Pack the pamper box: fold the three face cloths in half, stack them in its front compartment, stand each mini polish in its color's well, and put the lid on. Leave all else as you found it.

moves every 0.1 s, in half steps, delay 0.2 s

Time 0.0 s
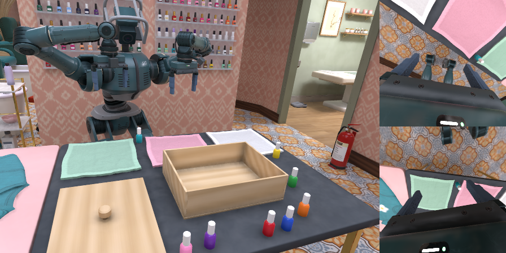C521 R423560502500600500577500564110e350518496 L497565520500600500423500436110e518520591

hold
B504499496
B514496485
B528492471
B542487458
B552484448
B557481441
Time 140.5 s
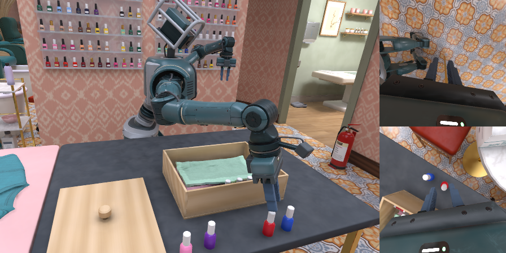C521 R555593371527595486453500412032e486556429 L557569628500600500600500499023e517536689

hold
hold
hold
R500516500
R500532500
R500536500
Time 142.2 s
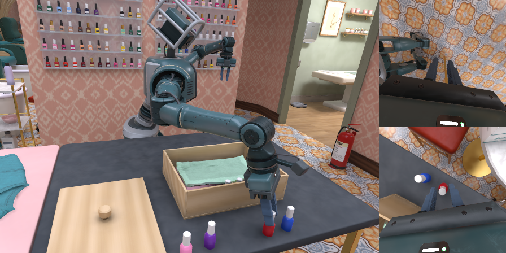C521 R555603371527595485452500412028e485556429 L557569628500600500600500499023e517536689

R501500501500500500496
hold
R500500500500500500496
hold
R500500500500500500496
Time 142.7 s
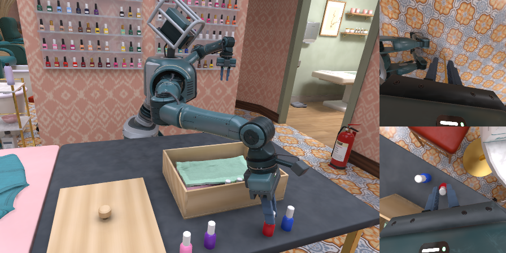C521 R555603371527595486452500412020e484556429 L557569628500600500600500499023e517536689

hold
R500500500500500500496
R500500500500500500505
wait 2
R500468500
R501436501
R501422504500498500500
R503426506500494500500
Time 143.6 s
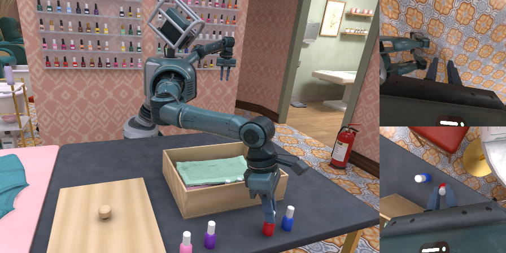C521 R555601371527595486452500412015e485556429 L557569628500600500600500499023e517536689

R504436510500492500500
R506446519500490500500
R508462530500482500500
R511474539500474500500
R513488547500470500500
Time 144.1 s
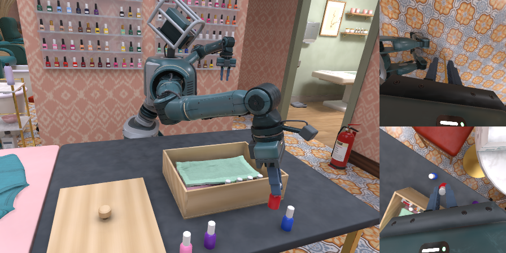C521 R556583373528595487457500410015e489555429 L557569628500600500600500499023e517536689

R515494552500470500500
R514498554500470500500
R516498556500470500500
R516498556501468501500
R516498553501468501500
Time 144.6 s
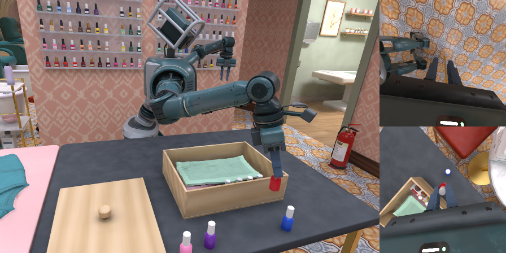C521 R559579385530595494481500402015e485555429 L557569628500600500600500499023e517536689

R516496553501470499500
R514496554501470499500
R514496554500470500500
R514500554500468500500
R513506550500470500500
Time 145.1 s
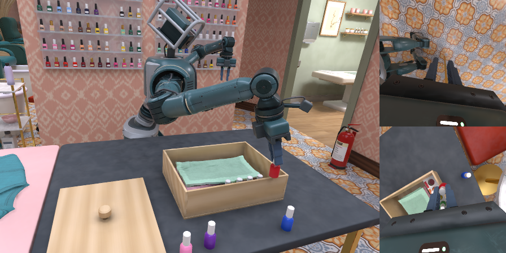C521 R563578400531595503509500400015e484555429 L557569628500600500600500499023e517536689

R511516542501472501500
R507534529501482501500
R505548517
R502550509
R500542503
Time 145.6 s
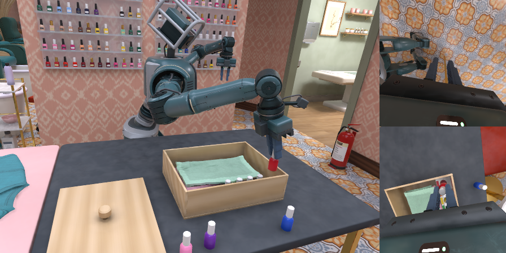C521 R566582411529595510533500406015e484555429 L557569628500600500600500499023e517536689

R500532500
R499522499
hold
R500504500
hold
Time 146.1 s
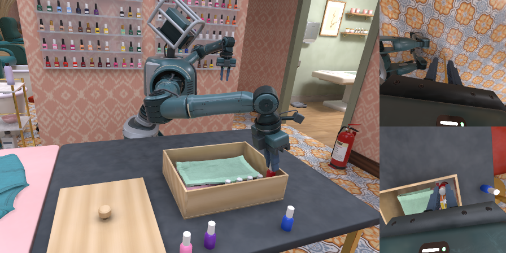C521 R566592412529595510533500406015e480555429 L557569628500600500600500499023e517536689

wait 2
R500504500
R501508499
R501512499
R501516499
R500518500
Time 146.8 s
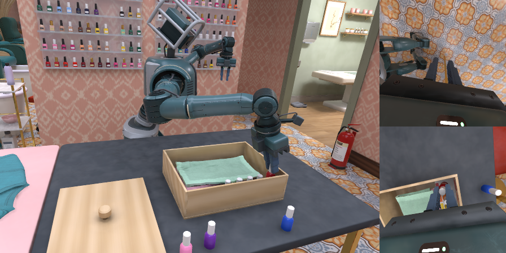C521 R566593412529595510533500406015e480555429 L557569628500600500600500499023e517536689

R499516499
R499516501
R500516500
R500516500
R500514500
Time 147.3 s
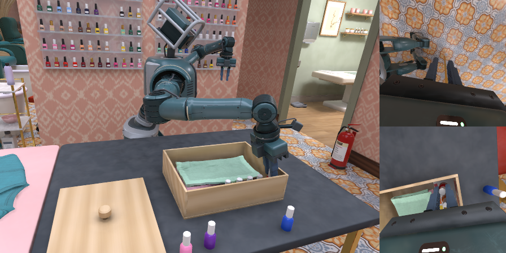C521 R566597412529595510533500406015e480555429 L557569628500600500600500499023e517536689

R500512500
hold
hold
R500500500
hold
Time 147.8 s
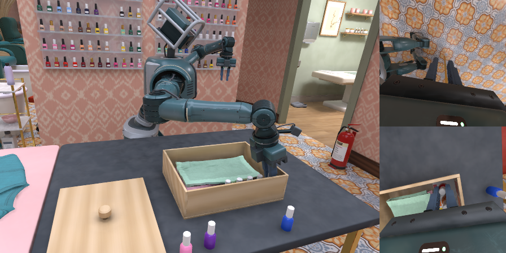C521 R566601412529595510533500406015e479555429 L557569628500600500600500499023e517536689

hold
R500500500500500500510
R500500500500500500507
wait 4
R500490500
R500474500
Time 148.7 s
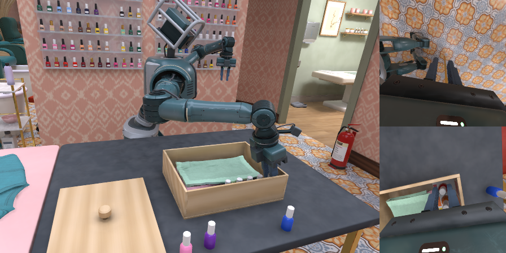C521 R566601412529595510533500406022e479555429 L557569628500600500600500499023e517536689

R500454500
R500438500
R500444500
R500470500
hold
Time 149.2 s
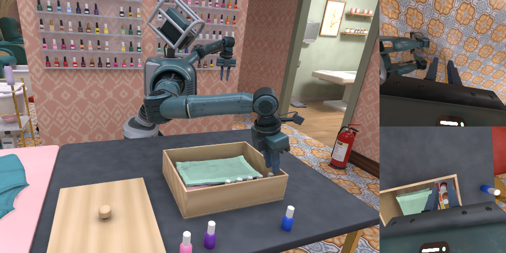C521 R566590412529595510533500406022e480555429 L557569628500600500600500499023e517536689

R500500500
hold
R500494492500508500510
R503486476500522500500
R505482463500534500500
R505486458499540499500
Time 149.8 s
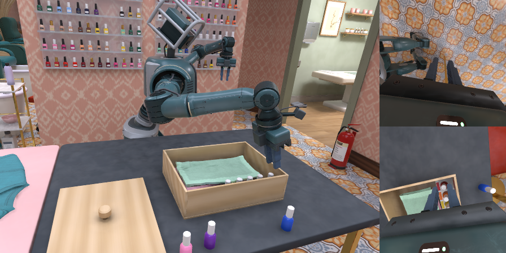C521 R566588411529595510531500405027e482555429 L557569628500600500600500499023e517536689

R502494455499540499500
R502500452500540500500
R504504451500538500500
R504504451500538500500
R501502450500538500500
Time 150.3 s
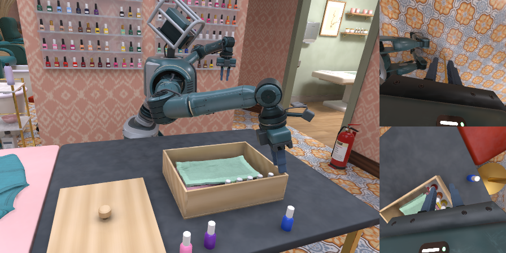C521 R567585401531595500498500400032e484555429 L557569628500600500600500499023e517536689

R501502450500540500500
R502502452499540499500
R502504452497538500500
R501506453499538501500
R501512456500540500500
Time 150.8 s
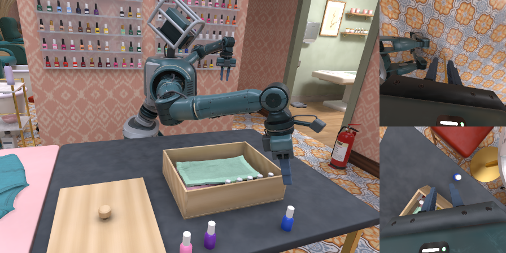C521 R568586388529595489463501407032e490556429 L557569628500600500600500499023e517536689

R500520462499536499500e515496502 Le499500501
R500528470499532499500
R499526482500524500500
R498524489499518501500
R499514493499510501500
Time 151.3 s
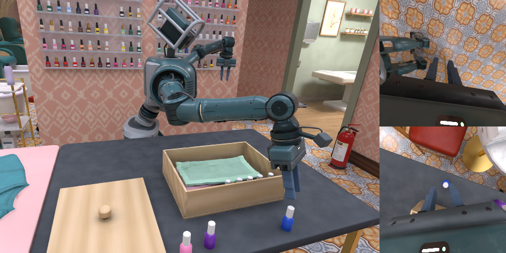C521 R568590377524595480435501424032e495556430 L557569628500600499600500499023e517536689

hold
R501500499
hold
hold
hold
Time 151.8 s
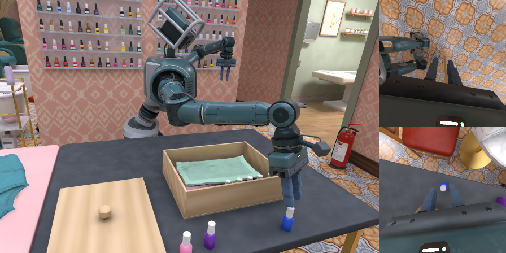C521 R568593375521595478429500430032e496556430 L557569628500600500600500499023e517536689

R501516501
R503532500
R500536500
R500528500
R500524500
